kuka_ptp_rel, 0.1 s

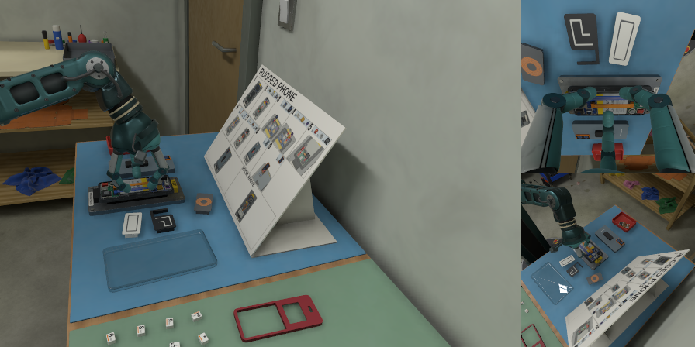R joints -1 8 95 -25 -75 -127, 478 -24 63, 4 11 -99, -65 76 6, 41, tips 0 -29 153, 25 14 153, -25 14 153. Torso joints 775. Base. Camera 192 -693 498, 61 62 -49, 75 -66 9

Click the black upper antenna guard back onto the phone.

PTP_REL {A1 2.24, A2 0.29, A3 -1.51, A4 0.02, A5 2.00, A6 -2.13}
GRIP(43.4)
